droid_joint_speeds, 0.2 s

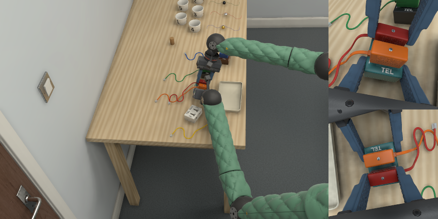R joints 67 3 -59 41 -105 79 -119, 1020 93 69, -3 41 -91, 52 78 34, 44. L joints 31 14 -24 85 -162 54 -20, 991 129 33, 76 -24 -60, -52 -77 -36, 54. Torso joints 694. Camera -72 800 1369, 61 -26 -75, -52 -84 -13

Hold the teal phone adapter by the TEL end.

[0.00, 0.00, 0.00, 0.01, 0.00, 0.00, 0.01, 0.69, 0.00, 0.00, 0.00, 0.01, 0.00, 0.00, 0.00, 0.60, 0.001]
